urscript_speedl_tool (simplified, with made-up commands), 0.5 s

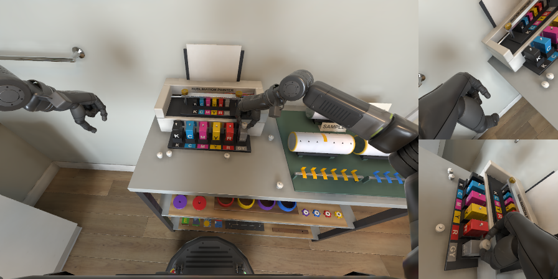R 133 454 437, -1 100 2, -86 -2 50, 8, tips 15 31 124, 16 62 125, 7 45 63, -10 43 56, -22 42 51. L -341 372 362, 1 100 0, -27 0 -96, 21, tips 15 -22 124, 15 -72 126, 7 -44 74, -10 -40 66, -21 -39 59. Base. Head 0 50. Camera 564, 0 78 62, 100 0 0

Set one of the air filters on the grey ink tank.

right: speedl(in_tool([0.000, -0.001, 0.000, 0.00, 0.00, 0.00]), a=5)
right: rq_move(255)
right: set_thumb([-0.003, -0.018, 0.005])
right: set_index([-0.003, 0.018, 0.005])
right: set_middle([0.000, 0.000, 0.000])
right: set_ring([0.000, 0.000, 0.000])
right: set_little([0.000, 0.000, 0.000])
left: speedl(in_tool([0.000, 0.000, 0.000, 0.00, 0.00, 0.00]), a=5)
left: rq_move(200)
left: set_thumb([0.000, 0.000, 0.000])
left: set_index([0.000, 0.000, 0.000])
left: set_middle([0.000, 0.000, 0.000])
left: set_ring([0.000, 0.000, 0.000])
left: set_little([0.000, 0.000, 0.000])
set_base([0.000, 0.000, 0.000])
set_head([0.00, 0.00])
